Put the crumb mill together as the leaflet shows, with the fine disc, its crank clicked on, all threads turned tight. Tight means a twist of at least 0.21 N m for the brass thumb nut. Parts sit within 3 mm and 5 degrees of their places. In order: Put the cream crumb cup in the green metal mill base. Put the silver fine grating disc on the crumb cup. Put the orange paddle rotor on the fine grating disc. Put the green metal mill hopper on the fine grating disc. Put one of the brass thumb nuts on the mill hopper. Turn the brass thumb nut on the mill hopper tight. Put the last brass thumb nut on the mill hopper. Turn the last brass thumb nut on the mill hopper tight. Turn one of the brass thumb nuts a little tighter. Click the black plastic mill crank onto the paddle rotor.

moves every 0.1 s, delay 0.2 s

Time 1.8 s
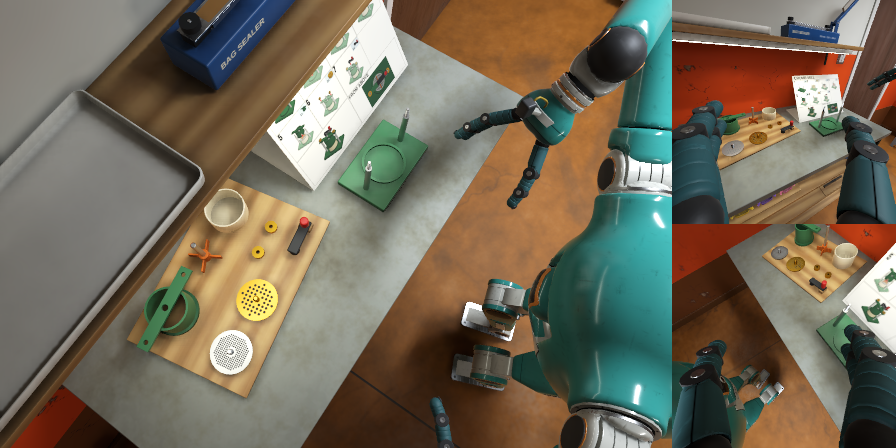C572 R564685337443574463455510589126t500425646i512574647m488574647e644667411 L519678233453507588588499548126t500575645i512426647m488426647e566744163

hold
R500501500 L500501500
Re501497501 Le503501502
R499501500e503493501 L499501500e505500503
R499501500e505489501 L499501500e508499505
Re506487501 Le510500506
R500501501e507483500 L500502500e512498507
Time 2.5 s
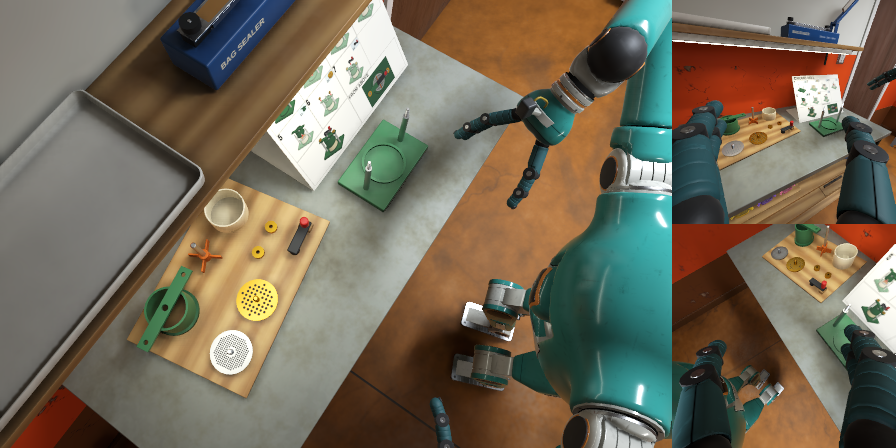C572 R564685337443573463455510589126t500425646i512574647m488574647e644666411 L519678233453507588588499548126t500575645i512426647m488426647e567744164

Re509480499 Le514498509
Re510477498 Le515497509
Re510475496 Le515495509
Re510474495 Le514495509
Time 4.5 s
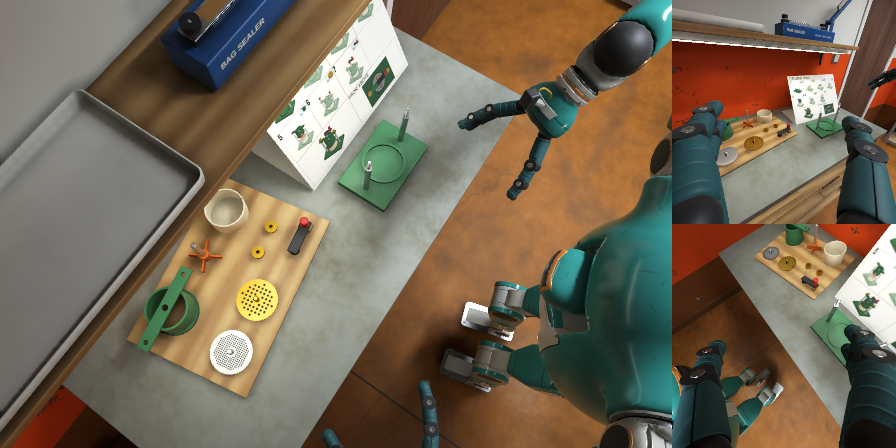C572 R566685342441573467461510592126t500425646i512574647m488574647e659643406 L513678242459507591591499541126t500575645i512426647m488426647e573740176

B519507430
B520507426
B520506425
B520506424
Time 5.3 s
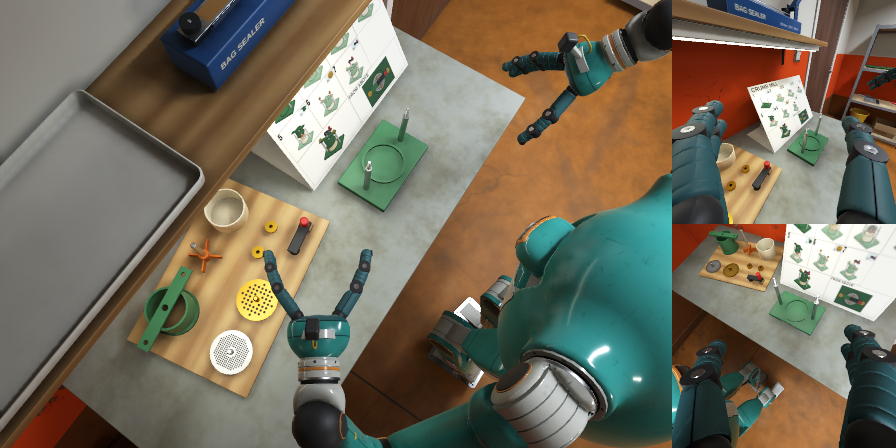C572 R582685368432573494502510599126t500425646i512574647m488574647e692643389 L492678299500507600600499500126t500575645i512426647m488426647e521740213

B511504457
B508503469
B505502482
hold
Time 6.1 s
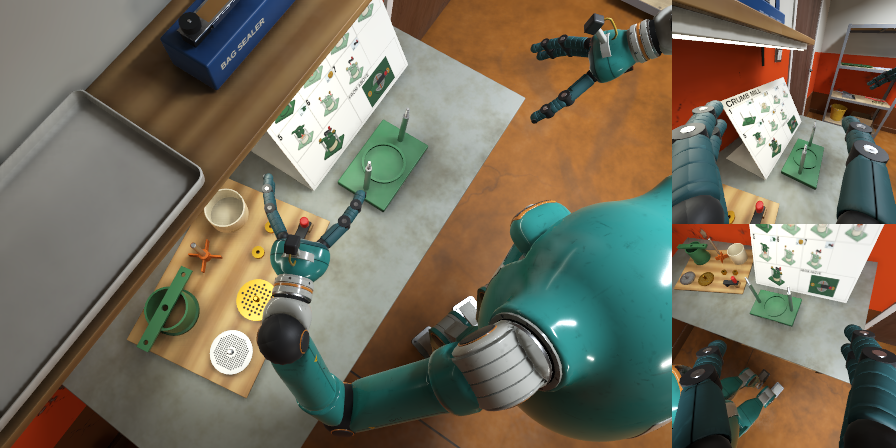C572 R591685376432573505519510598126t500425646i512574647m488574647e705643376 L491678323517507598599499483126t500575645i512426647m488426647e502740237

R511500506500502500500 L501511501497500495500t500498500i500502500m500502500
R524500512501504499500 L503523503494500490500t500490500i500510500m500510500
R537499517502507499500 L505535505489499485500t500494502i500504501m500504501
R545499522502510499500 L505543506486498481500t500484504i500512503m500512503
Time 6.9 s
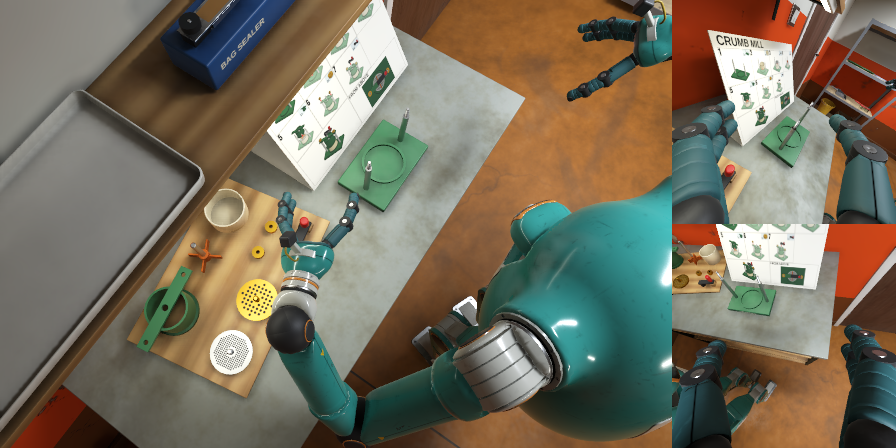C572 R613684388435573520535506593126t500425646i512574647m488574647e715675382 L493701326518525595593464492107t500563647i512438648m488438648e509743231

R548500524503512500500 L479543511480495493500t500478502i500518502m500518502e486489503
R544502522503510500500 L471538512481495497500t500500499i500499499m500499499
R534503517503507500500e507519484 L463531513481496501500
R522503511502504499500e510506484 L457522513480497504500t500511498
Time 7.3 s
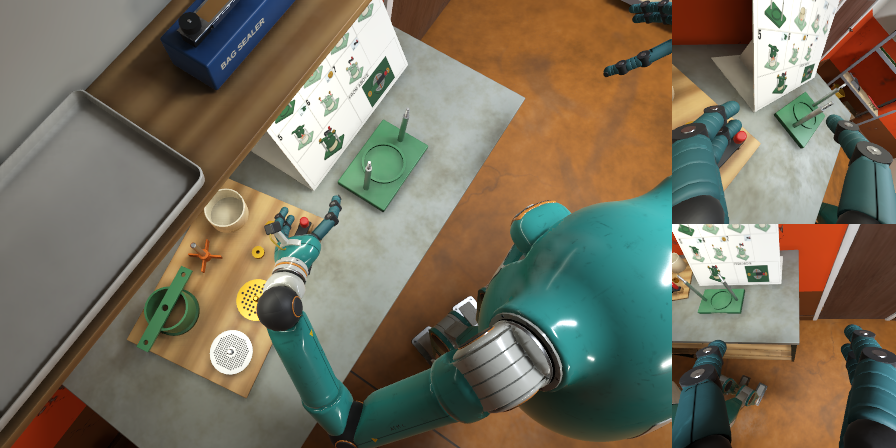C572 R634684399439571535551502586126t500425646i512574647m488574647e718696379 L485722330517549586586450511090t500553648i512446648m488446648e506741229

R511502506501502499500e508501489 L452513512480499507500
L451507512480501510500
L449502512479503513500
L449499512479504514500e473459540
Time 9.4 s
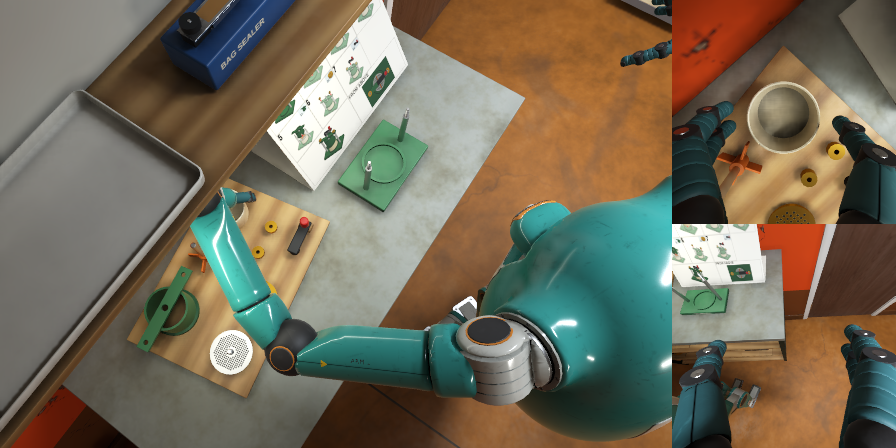C572 R642685403441571540556500583126t500425646i512574647m488574647e721702373 L437745341492596528597501524110t500564646i512437646m488437646e481709264

L500503500
hold
Lt500495500i500505500m500505500
Lt500487500i500513500m500513500
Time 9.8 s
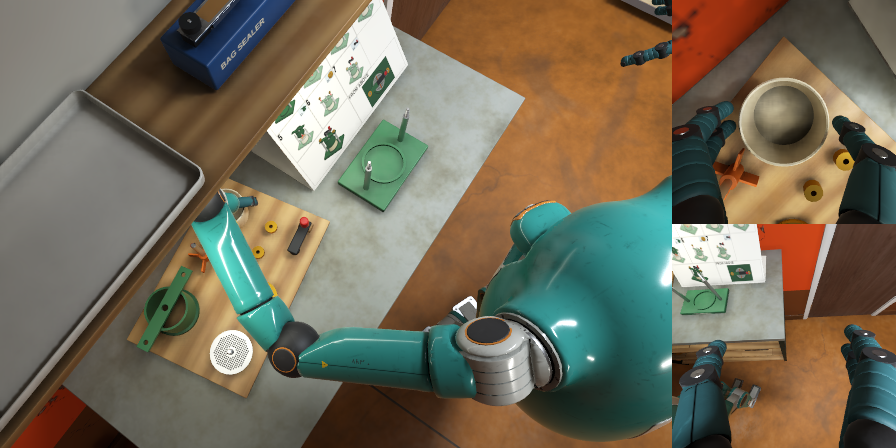C572 R642685403441571540556500583126t500425646i512574647m488574647e721702373 L437750341492596528597501524110t500564646i512437646m488437646e481711263

Li500513500m500513500
Lt500492500i500513500m500513500
Lt500496500i500506501m500506501
Lt500507500i500501500m500501500
Lt500500501i500503501m500504501
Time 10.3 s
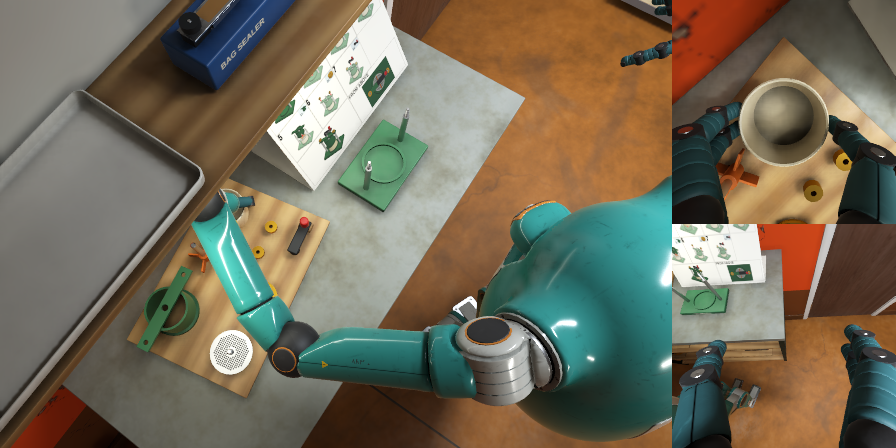C572 R642685403441571540556500583126t500425646i512574647m488574647e721702373 L437750341492596528597501524086t500553646i512450646m488450646e481711263

Lt500493501i500507500m500508500
Lt500484500i500515499m500515499
Lt500486500
Lt500485499i500514499m500514499
hold
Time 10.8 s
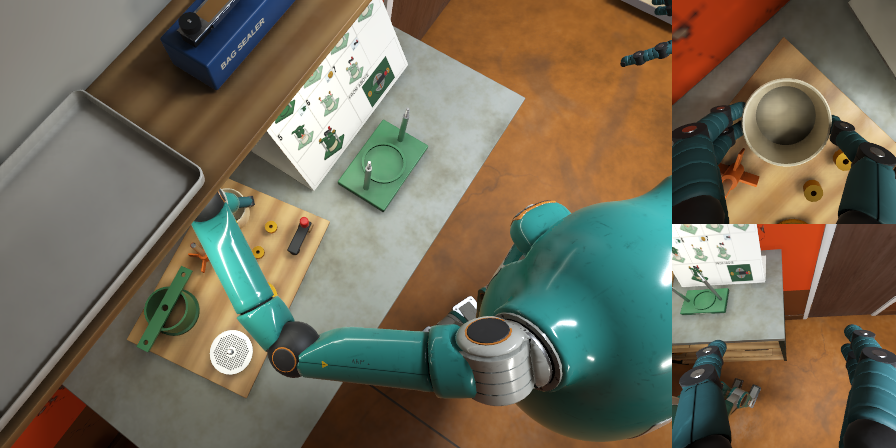C572 R642685403441571540556500583126t500425646i512574647m488574647e721702373 L437750341492596528597501524083t500554646i512454647m488454646e481711263

Lt500485500
L500499500
L500494500
L500489500
L500485500e499496503
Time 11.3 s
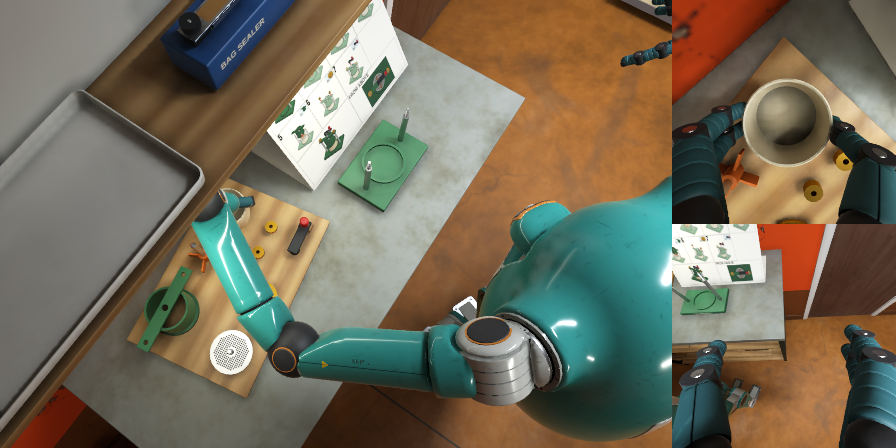C572 R642685403441571540556500583126t500425646i512574647m488574647e721702373 L437750341492596528597501524083t500554645i512455646m488454646e481711263

L500485500
L500487501
L500491500
L500495500
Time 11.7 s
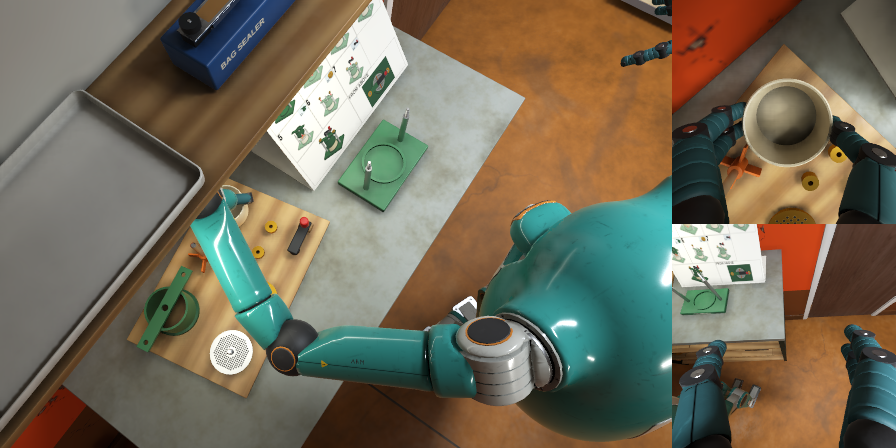C572 R642684403441571540556500583126t500425646i512574647m488574647e721702373 L437744341492595528597501524083t500554645i512455646m488454646e481709264

hold
hold
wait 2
L506497498
L514494497500501501500
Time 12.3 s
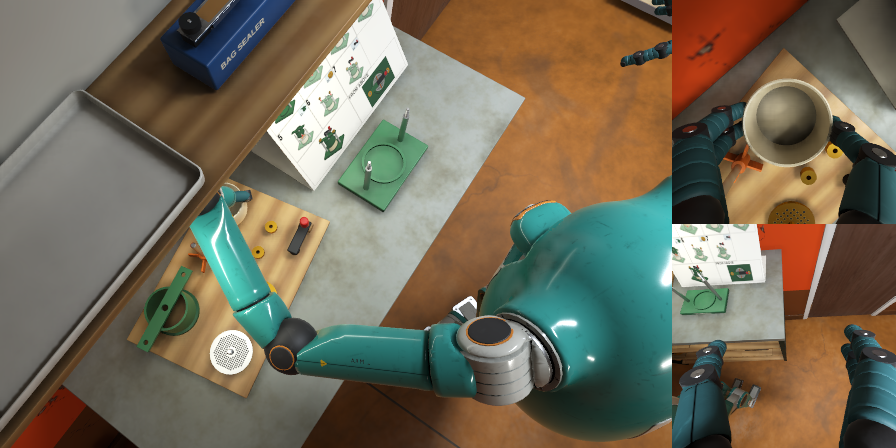C572 R642685403441571540556500583126t500425646i512574647m488574647e721702373 L437742341492596528597501524083t500554645i512455646m488454646e480708264

L525491497500503503500
L535488499500504505500
L544482504501505508500e501505488
R500500500 L547477508501506511500e501503496
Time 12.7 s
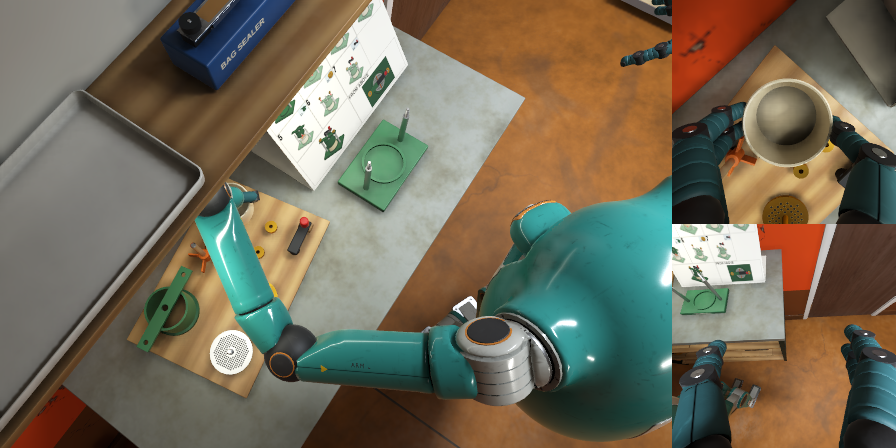C572 R642685403441571540556500583126t500425646i512574647m488574647e721702373 L443740340490595529597504522083t500554645i512455646m488454646e481708261

L548474513501507513500e500499505
L547472517501507514500e497488512
L546473520500508512500e493474517
L545472522499509509500e492464522
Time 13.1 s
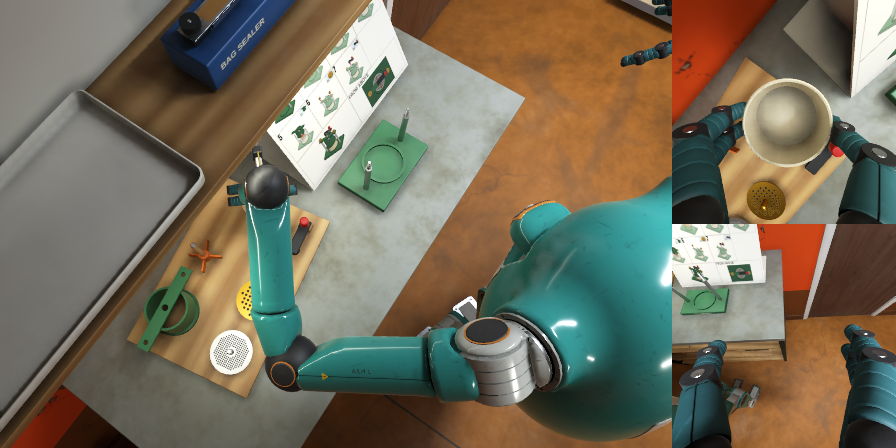C572 R642684403441571540556500583126t500425646i512574647m488574647e721702373 L463730344477592531597519514083t500554645i512455646m488454646e481709258

L545474523498510504500e494461528
L545474524497510500500e497461532
L545476524496511494500e502467535
L545477525495512490500e505471535
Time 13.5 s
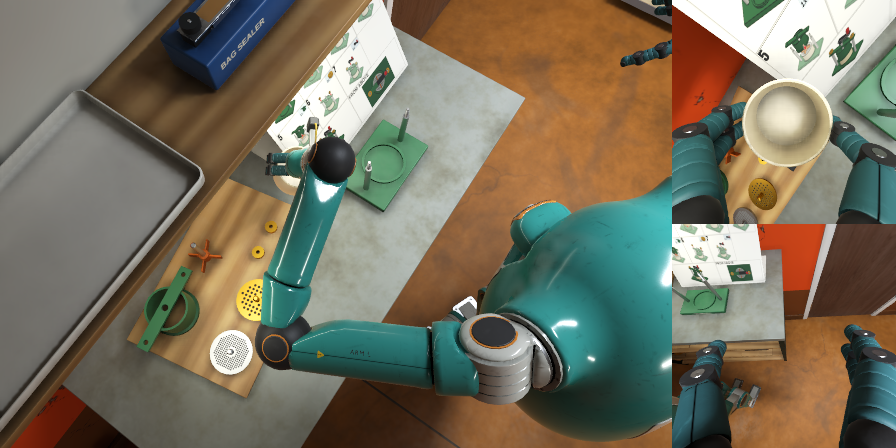C572 R642685403442571540556500583126t500425646i512574647m488574647e722702373 L482719353468589534594533501083t500554645i512455646m488454646e478696268

L545481525495512487500e508479535
L546486525495512485500e510483534
L544492523497510487500e511490530
L542500519498508489500
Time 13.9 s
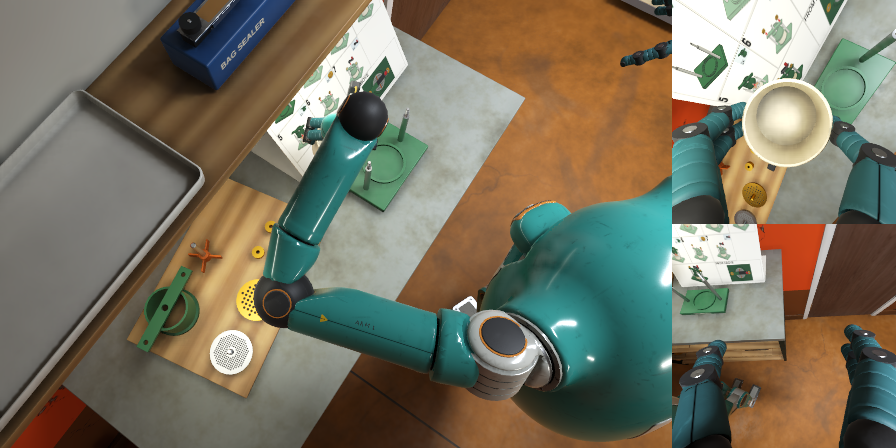C572 R642685403442571540556500583126t500425646i512574647m488574647e721702373 L502709364485594531596521483083t500554645i512455646m488454646e480683283

L536509513498507492500
L529515509499505495500
L519520504500503498500
L511524501501502499500
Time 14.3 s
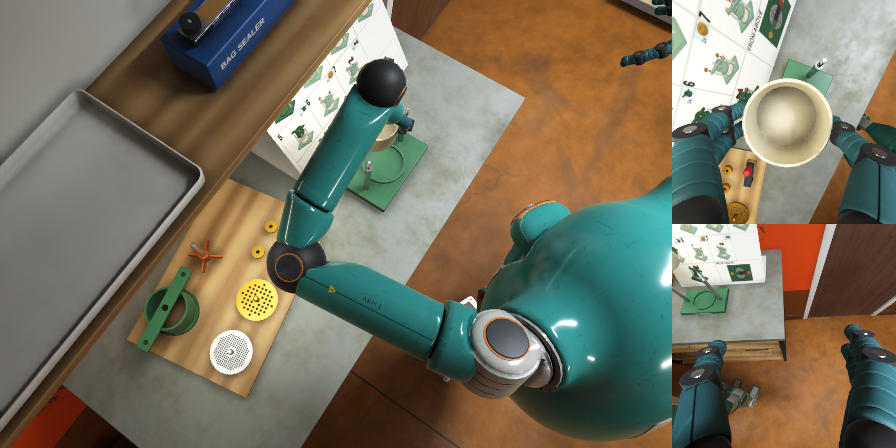C572 R642685403442571540556500583126t500425646i512574647m488574647e721702373 L520709372504596528595504470083t500554645i512455646m488454646e484682295

L505532500
L501538500
L499541500
L499539500
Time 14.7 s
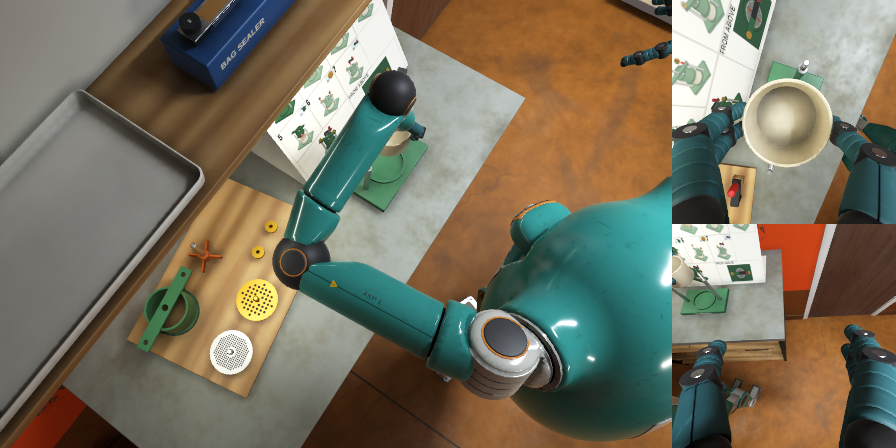C572 R642685403441571540556500583126t500425646i512574647m488574647e721702373 L526720373507596528594502467083t500554645i512455646m488454646e485688296

L500533500
L500527500
L500521500
L500514499
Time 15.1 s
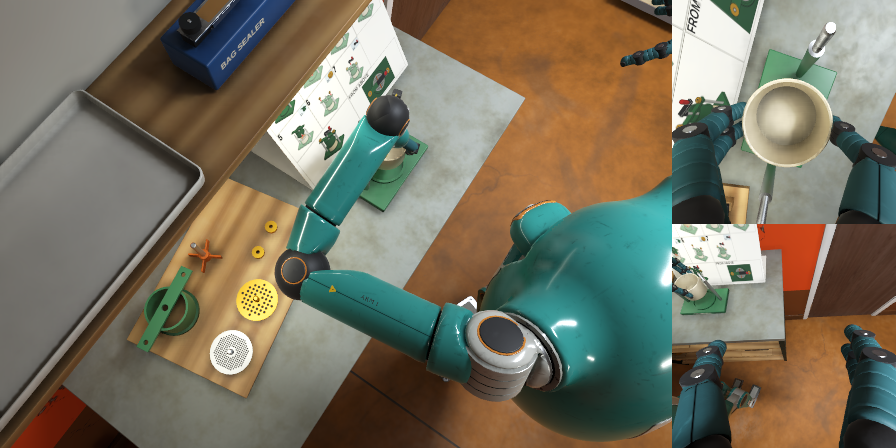C572 R642685403441571540556500583126t500425646i512574647m488574647e721702373 L526736373508596528594502467083t500554645i512455646m488454646e485697293

L500506499
L500502500
hold
hold
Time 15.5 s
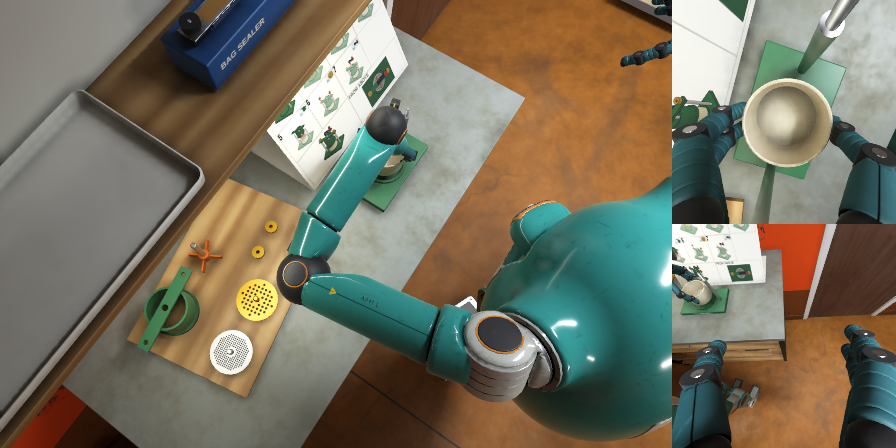C572 R642685403441571540556500583126t500425646i512574647m488574647e721702373 L526743373508596528594502467083t500554645i512455646m488454646e485701292

hold
L500500498
L499501497
L499502498
L500502500
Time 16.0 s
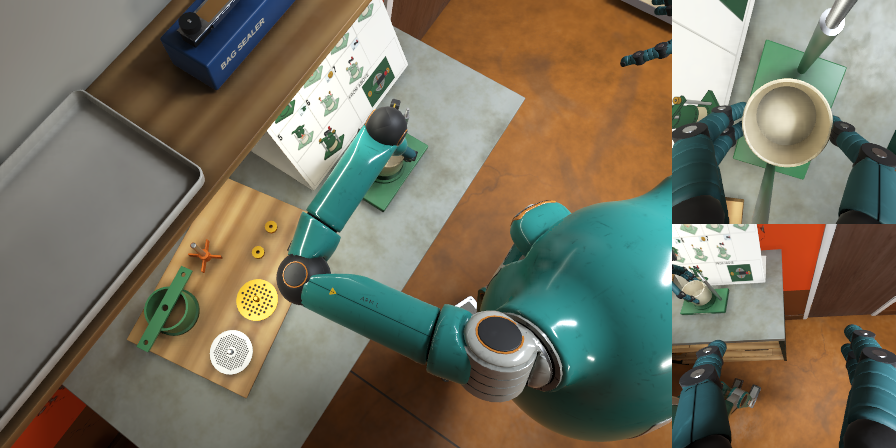C572 R642685403441571540556500583126t500425646i512574647m488574647e721702373 L526743372508596528594502467083t500554645i512455646m488454646e485701292

L500505500
L500508500
L500510500
L500510500
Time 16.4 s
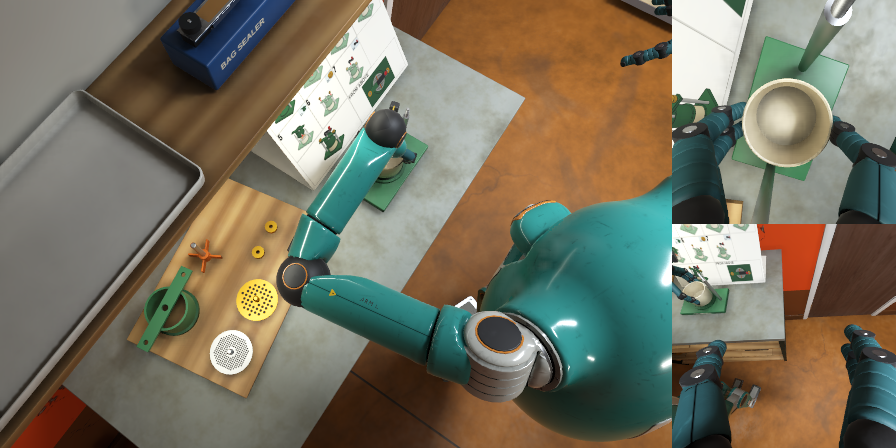C572 R642685403441571540556500583126t500425646i512574647m488574647e721702373 L526745372508596528594502467083t500554645i512455646m488454646e485701291

L500506500
hold
hold
hold
hold
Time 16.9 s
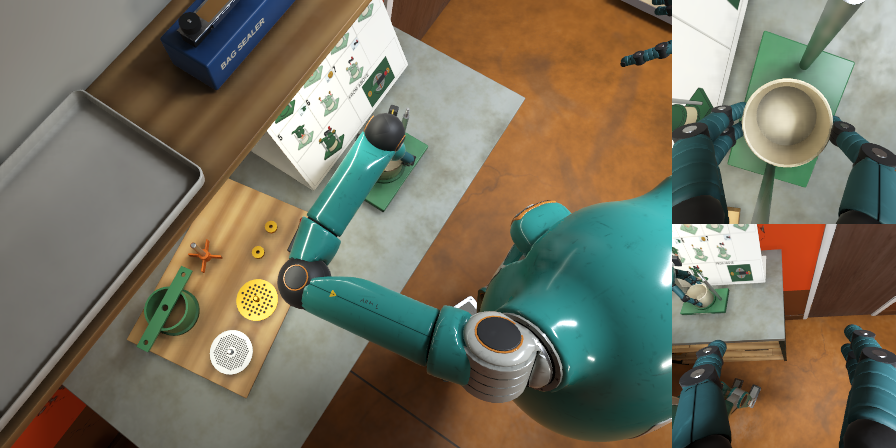C572 R642685403441571540556500583126t500425646i512574647m488574647e721702373 L526748372508596528594502467084t500555645i512455647m488454646e486703291

L500501500t500492501i500506500m500507500
Lt500500499i500500501m500500501
Lt500501500i500498500m500498500
Lt500502500i500498500m500497500
L500501500t500503500i500497499m500497499
Lt500506500i500491500m500492500
Li500489500m500490500
Lt500502500
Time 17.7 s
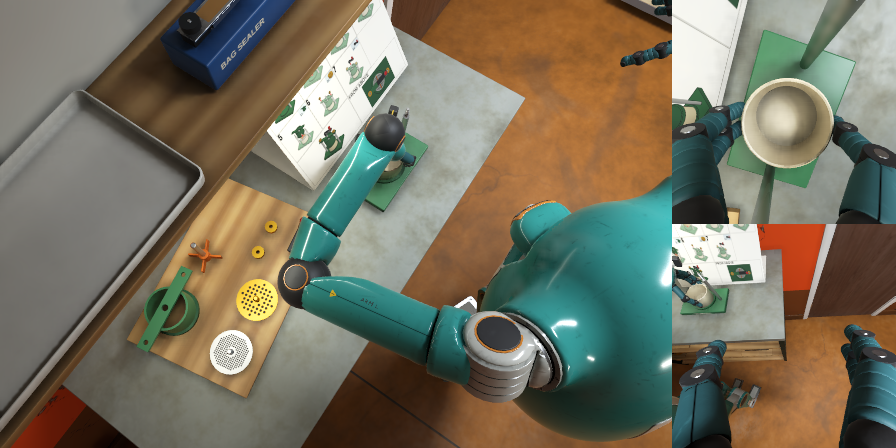C572 R642685403441571540556500583126t500425646i512574647m488574647e721702373 L526748372508596528594502467090t500558645i512451646m488450646e486703291

hold
Lt500499500
hold
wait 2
Lt500499500
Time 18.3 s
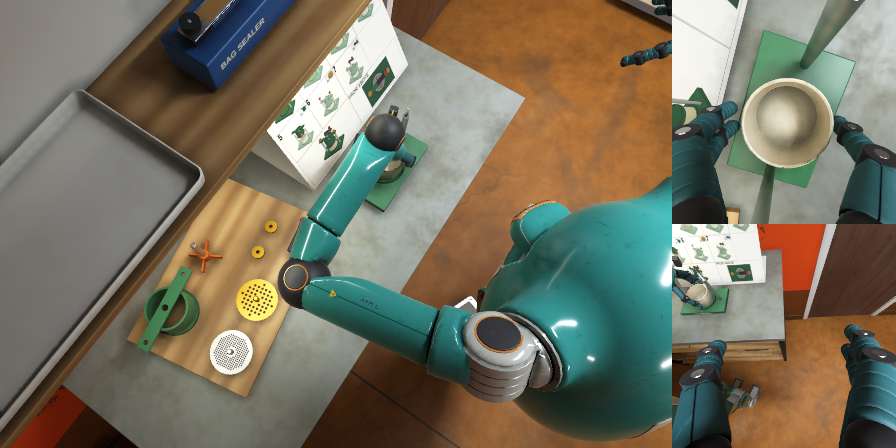C572 R642685403441571540556500583126t500425646i512574647m488574647e721702373 L526748372508596528594502467102t500560645i512441647m488441647e486703291

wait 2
L500490500
L500481499t500501500i500499500m500499500
L500480493499499500500
L498486485i500499500m500499500
L490490474499498502500
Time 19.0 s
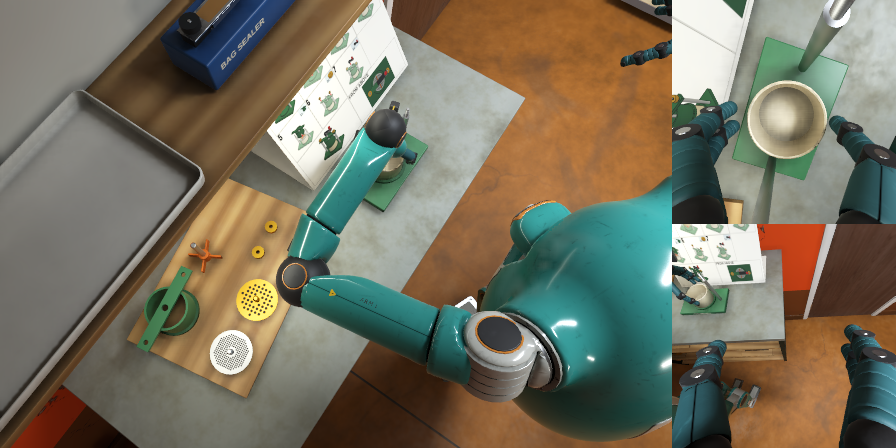C572 R642684403441571540556500583126t500425646i512574647m488574647e721702373 L526743372508596528594502467102t500560645i512441647m488441647e485701291

L481493465499497504500
L474495460500496507500
L470497458500495510500
L468498459501494512500
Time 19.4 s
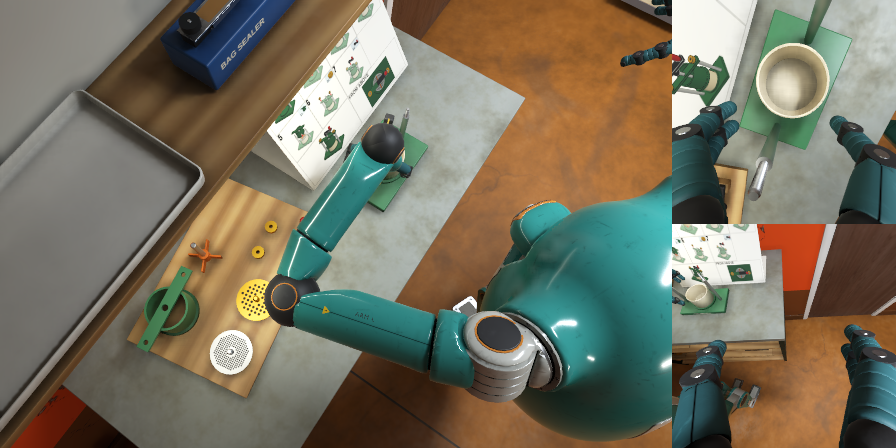C572 R642685403441571540556500583126t500425646i512574647m488574647e721702373 L520739359502596527595506471103t500561645i512441647m488441647e481697283

L467499459501494513500
L467499460501493513500
L466499461501493513500
L465500461501494511500
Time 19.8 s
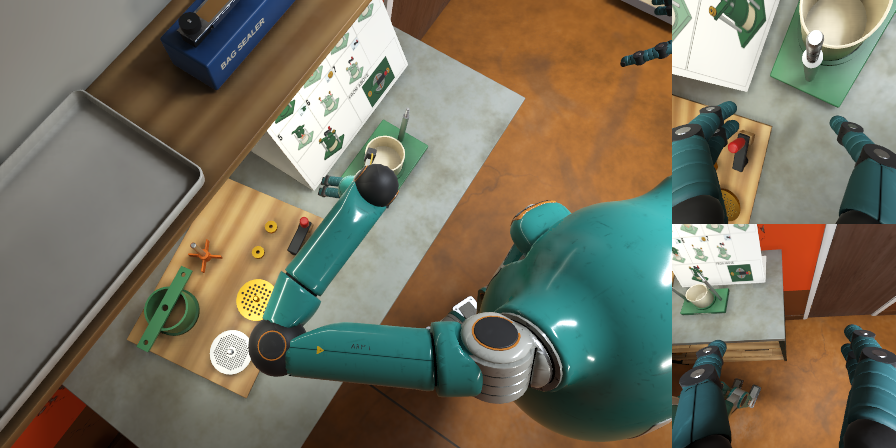C572 R642685403441571540556500583126t500425646i512574647m488574647e721702373 L506738341483594528595524479103t500561645i512441647m488441647e477691264

L465501461501494509500
L465500461500494506500
L464500461498494503500
L463501462497494499500
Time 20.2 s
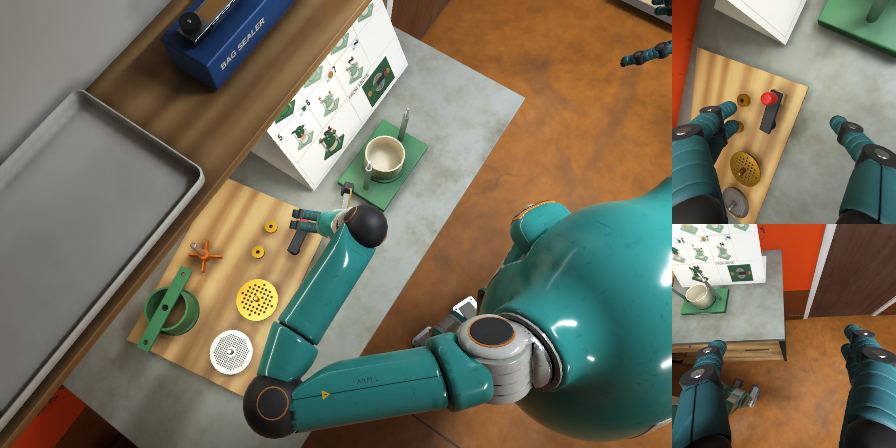C572 R642685403441571540556500583126t500425646i512574647m488574647e721702373 L491738324466590528592538489103t500561645i512441647m488441647e478682243

L463501462497495495500
L464501462496495492500
L463501461495495490500
L463502462494495488500
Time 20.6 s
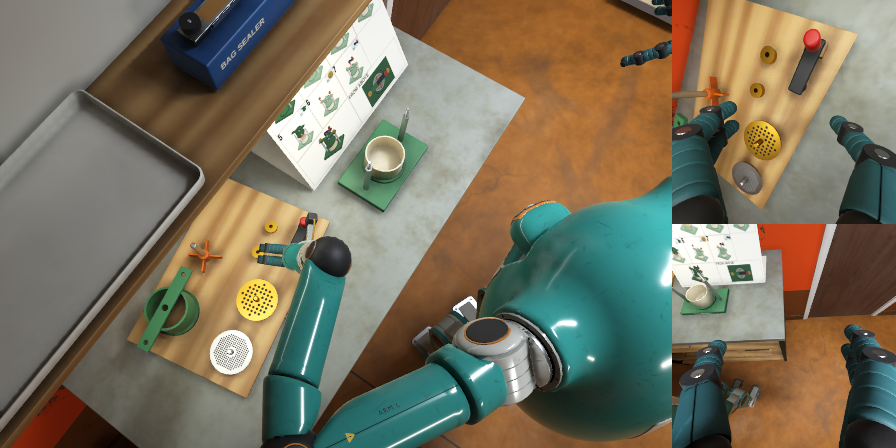C572 R642685403441571540556500583126t500425646i512574647m488574647e721702373 L475738307467592521594534495103t500561645i512441647m488441647e486664225

L463502461493495487500
L463503461493496487500
L465505460493496487500
L467506460494496489500
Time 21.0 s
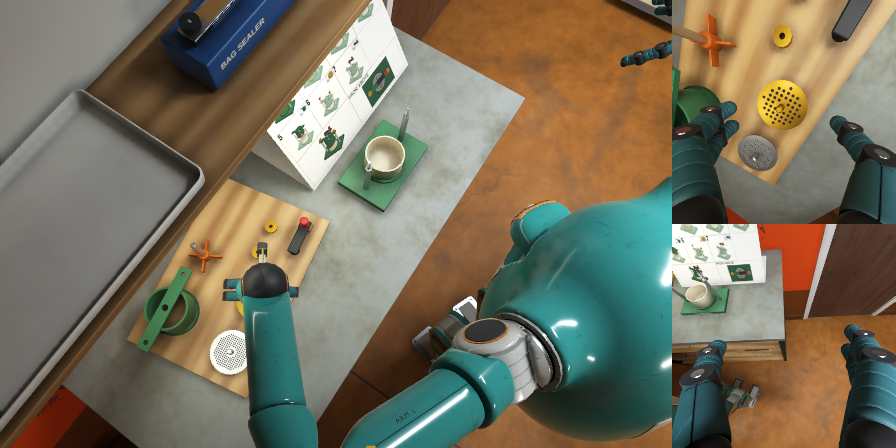C572 R642685403441571540556500583126t500425646i512574647m488574647e721702373 L459739290483598510599517500103t500561645i512441647m488441647e493653220

L470506459495497491500
L477507463496497495500
L485509469497498498500
L492511479498499499500
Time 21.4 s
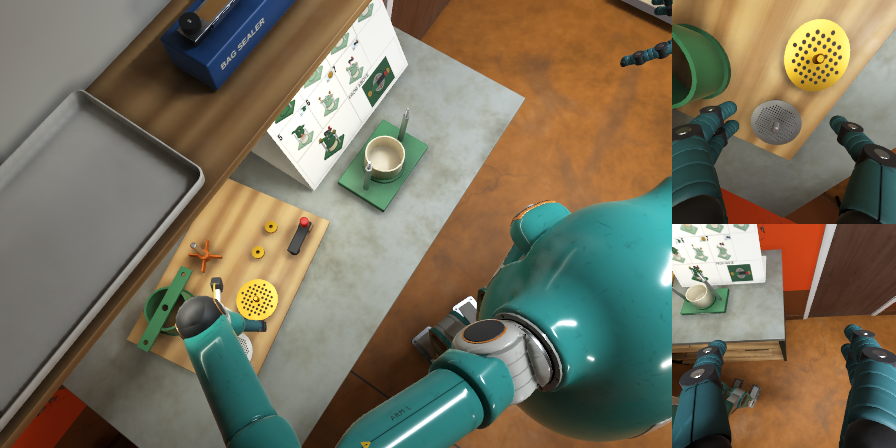C572 R642685403441571540556500583126t500425646i512574647m488574647e721702373 L446742272499600502600501505103t500561645i512441647m488441647e493654220

L498512490499499500500
L500508497
hold
hold
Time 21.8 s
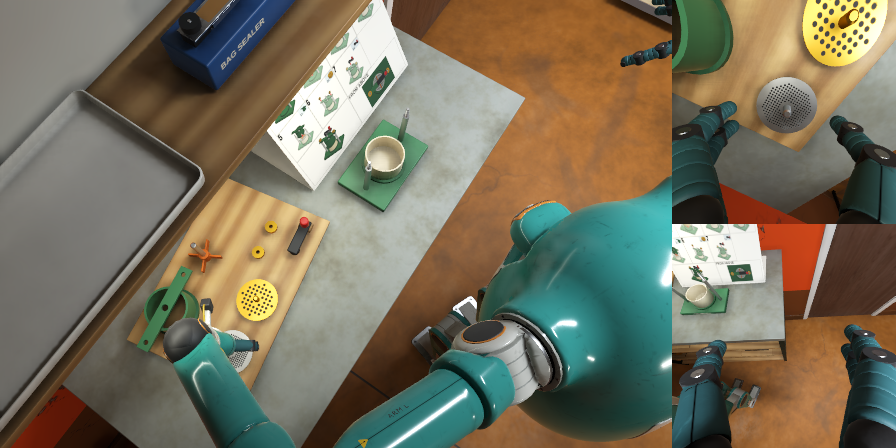C572 R642685403441571540556500583126t500425646i512574647m488574647e721702373 L443747264500600500600500507103t500561645i512441647m488441647e493655219

L501500500
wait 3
L501508499
L503516498
L503521498501500500500
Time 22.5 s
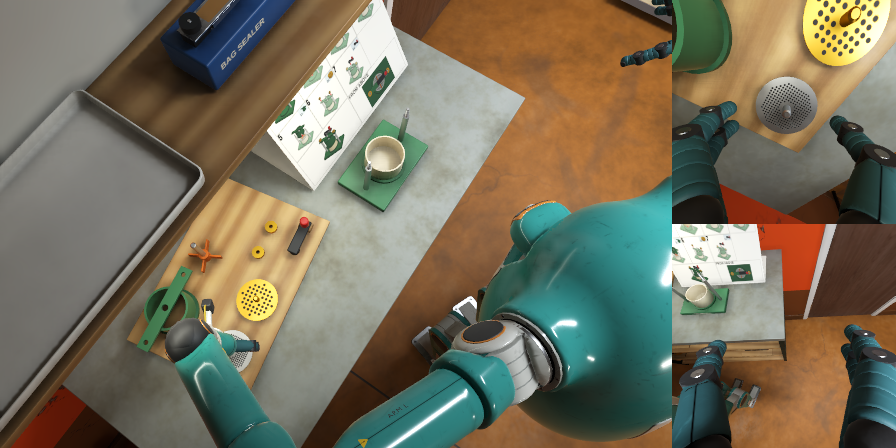C572 R642685403441571540556500583126t500425646i512574647m488574647e721702373 L443747264500600500600500507103t500561645i512441647m488441647e493655219

L500520499
L499517500
L500513500
hold
